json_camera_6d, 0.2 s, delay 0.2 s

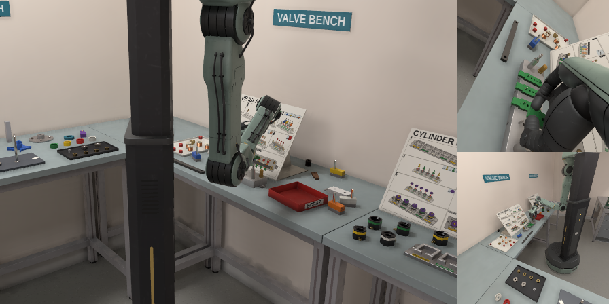R 59 34 1761, -1 95 32, -46 -29 84, 3, tips 22 39 128, 24 69 130, 8 54 76, -13 52 68. Base. Camera 666, 3 -95 -31
{"arm": {"position": [0.059, 0.034, 1.761], "rotation": [-0.887, 0.140, -0.441, -0.462, -0.293, 0.837], "gripper": 0.003, "thumb": [0.022, 0.039, 0.128], "index": [0.024, 0.069, 0.130], "middle": [0.008, 0.054, 0.076], "ring": [-0.013, 0.052, 0.068]}, "base": [0.000, 0.000, 0.000]}

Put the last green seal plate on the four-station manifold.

{"arm": {"position": [0.048, 0.072, 1.776], "rotation": [-0.779, 0.192, -0.597, -0.627, -0.277, 0.728], "gripper": 0.000, "thumb": [0.023, 0.044, 0.126], "index": [0.025, 0.063, 0.127], "middle": [0.008, 0.053, 0.076], "ring": [-0.013, 0.052, 0.068]}, "base": [0.000, 0.000, 0.000]}
